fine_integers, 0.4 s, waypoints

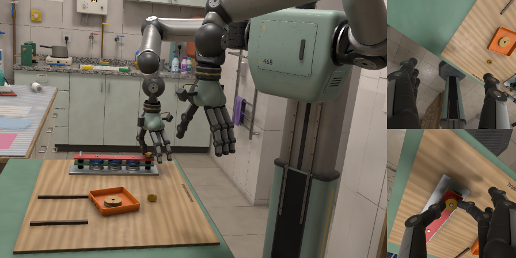R 348 -360 81, 0 -1 -100, -8 100 -1, 19, tips 0 -20 144, 23 78 145, 0 17 145, -23 78 145. L 542 63 262, 0 0 -100, 0 -100 0, 126, tips 0 76 145, 23 -74 147, 0 -74 147, -23 -74 147. Base. Camera 1247 709 527, -70 -67 -24, -71 70 9
34755,-36048,8085,-1192,31350,-83,1926,0,-1973,14402,2303,7802,14468,0,1723,14547,-2303,7773,14531,54164,6261,26231,-31390,4,27,12610,0,7574,14486,2303,-7408,14653,0,-7408,14653,-2303,-7408,14653,0,0,0

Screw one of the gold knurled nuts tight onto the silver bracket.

34613,-35907,8085,6179,30768,13,517,0,701,13078,2303,7764,14485,0,-2101,12239,-2303,7853,14479,54117,6247,26268,-31401,0,8,12610,0,7575,14485,2303,-7410,14652,0,-7409,14652,-2303,-7409,14653,-24,27,3
